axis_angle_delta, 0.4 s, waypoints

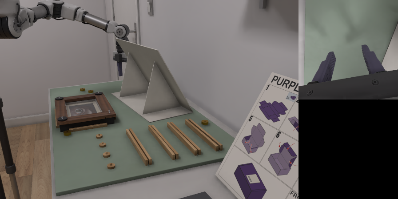R 747 154 70, 0 0 -100, 48 -88 0, 54. Base. Camera 409 -1378 456, 28 91 -32, 95 -30 -4

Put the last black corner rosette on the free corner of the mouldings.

position: 13.1 5.7 -1.1; rotation: 0.04 -0.14 0.99 1.8
base: 0.0 0.0 0.0
